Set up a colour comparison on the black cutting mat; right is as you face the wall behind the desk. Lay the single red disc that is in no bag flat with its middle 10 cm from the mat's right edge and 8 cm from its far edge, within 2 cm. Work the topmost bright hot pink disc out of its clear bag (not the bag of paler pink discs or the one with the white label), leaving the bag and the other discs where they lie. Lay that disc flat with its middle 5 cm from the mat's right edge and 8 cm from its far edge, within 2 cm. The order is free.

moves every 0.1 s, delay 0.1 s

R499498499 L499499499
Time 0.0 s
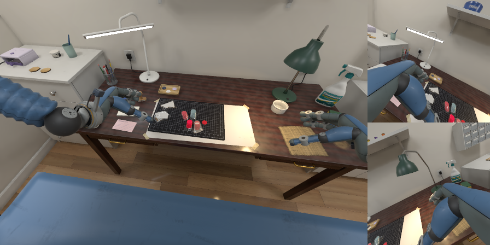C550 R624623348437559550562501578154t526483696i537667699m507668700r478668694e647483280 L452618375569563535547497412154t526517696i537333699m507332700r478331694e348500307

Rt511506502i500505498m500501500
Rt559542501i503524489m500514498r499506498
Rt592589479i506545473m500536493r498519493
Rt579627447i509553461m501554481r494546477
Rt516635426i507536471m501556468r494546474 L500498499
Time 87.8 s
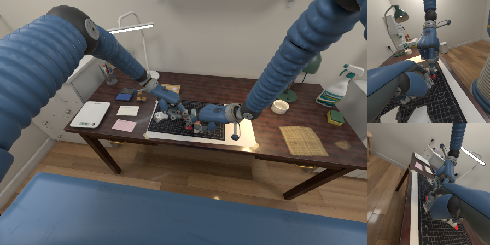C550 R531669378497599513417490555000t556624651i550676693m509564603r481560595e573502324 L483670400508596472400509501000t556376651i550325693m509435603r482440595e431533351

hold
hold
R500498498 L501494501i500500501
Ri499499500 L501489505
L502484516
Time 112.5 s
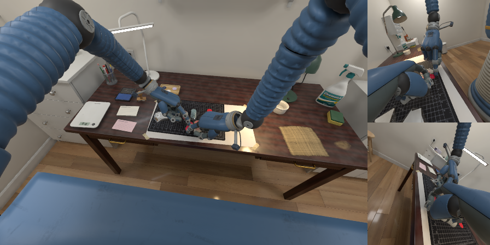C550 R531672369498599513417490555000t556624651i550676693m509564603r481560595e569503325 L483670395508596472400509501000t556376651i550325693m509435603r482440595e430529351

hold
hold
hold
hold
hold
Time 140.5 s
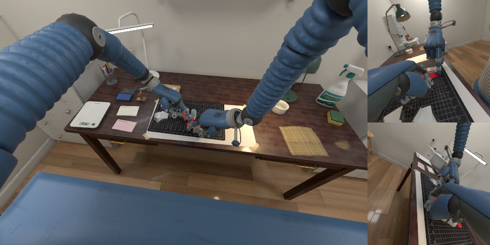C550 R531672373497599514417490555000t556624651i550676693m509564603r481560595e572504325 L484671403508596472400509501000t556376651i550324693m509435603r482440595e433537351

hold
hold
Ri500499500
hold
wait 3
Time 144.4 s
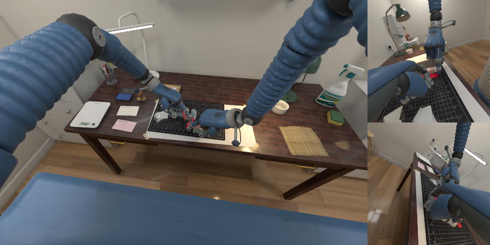C550 R531672373497599514417490555000t556624651i550675694m509564603r481560595e572504325 L484671403508596472400509501000t556376651i550324693m509435603r482440595e433537351

Ri500499500
hold
Ri499500500
hold
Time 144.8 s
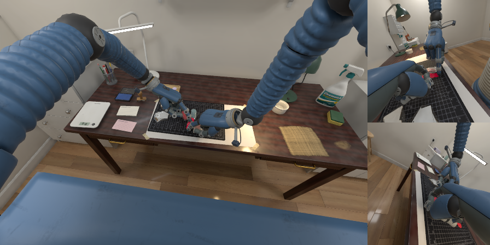C550 R531672373497599514417490555000t556624651i550675693m509564603r481560595e572504325 L484671403508596472400509501000t556376651i550324693m509435603r482440595e433537351

hold
R501496499
R501493500
R502492504
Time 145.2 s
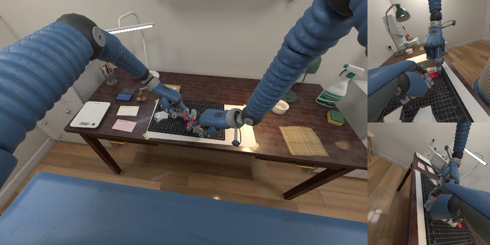C550 R532672373497599513417490555000t556624651i550675694m509564603r481560595e572504325 L484671403508596472400509501000t556376651i550324693m509435603r482440595e433537351

R502493508i501500500
R502496508i501501500
R501500506
R501502502
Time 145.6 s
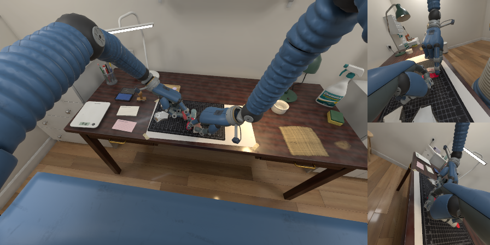C550 R532670376498599513417491555000t556624651i550676693m509564603r481560595e573503325 L484671403508596472400509501000t556376651i550324693m509435603r482440595e433537351

R501503500
R501502498
R500501496
R500501494
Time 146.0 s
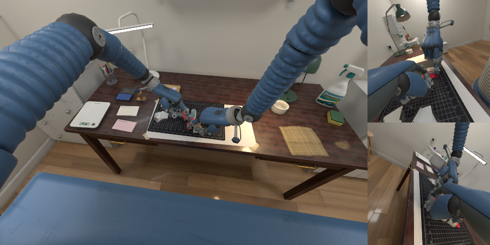C550 R532671376497599513417490555000t556624651i550676693m509564603r481560595e573504325 L484671403508596472400509501000t556376651i550324693m509435603r482440595e433537351

R500501493
R499501492i500499500
R499500491
R499500491i500498500
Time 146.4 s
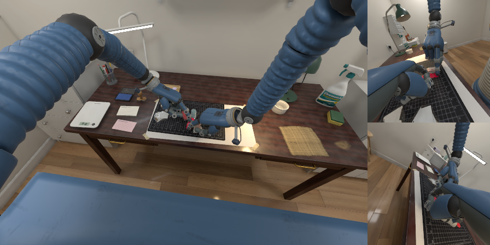C550 R532672374497599514417490555000t556624651i550677693m509564603r481560595e572504325 L484671403508596472400509501000t556376651i550324693m509435603r482440595e433537351

R499500492
R499500494
hold
R500499497
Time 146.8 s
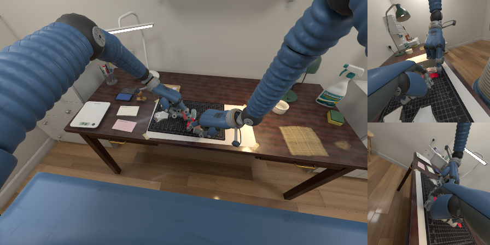C550 R532672373497599514417490555000t556624651i550675693m509564603r481560595e571504325 L484671403508596472400509501000t556376651i550324693m509435603r482440595e433537351

hold
hold
hold
hold
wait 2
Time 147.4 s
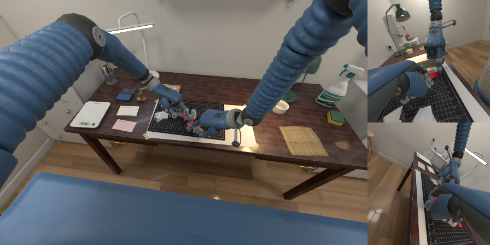C550 R532672373497599513417490555000t556624651i550675693m509564603r481560595e571504325 L484671403508596472400509501000t556376651i550324693m509435603r482440595e433537351

hold
hold
Ri500500501
hold
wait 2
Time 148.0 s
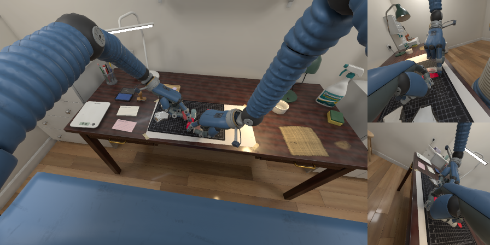C550 R532672373497599513417490555000t556624651i550675694m509564603r481560595e571504325 L484671403508596472400509501000t556376651i550324693m509435603r482440595e433537351

Ri500501500
Ri500501499
Ri500502499
hold
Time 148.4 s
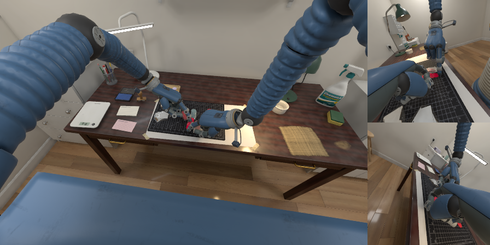C550 R532672373497599513417490555000t556624651i550676693m509564603r481560595e571504325 L484671403508596472400509501000t556376651i550324693m509435603r482440595e433537351

Ri500500499
Ri500499500
hold
hold
Ri500499501
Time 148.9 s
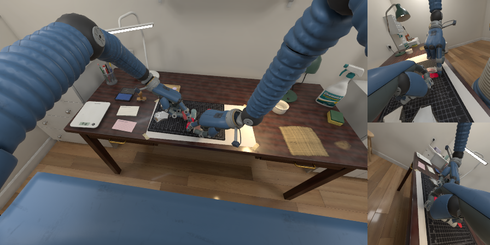C550 R532672373498599513417491555000t556624651i550677693m509564603r481560595e571504325 L484671403508596472400509501000t556376651i550324693m509435603r482440595e433537351

hold
hold
Ri500499500
hold
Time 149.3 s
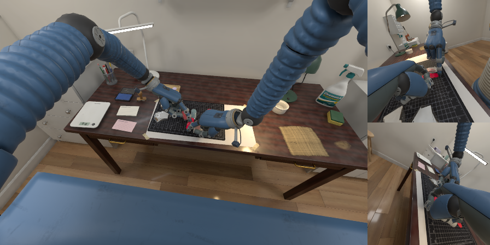C550 R532672373497599513417490555000t556624651i550676693m509564603r481560595e571504325 L484671403508596472400509501000t556376651i550324693m509435603r482440595e433537351

Ri500499500
hold
hold
hold
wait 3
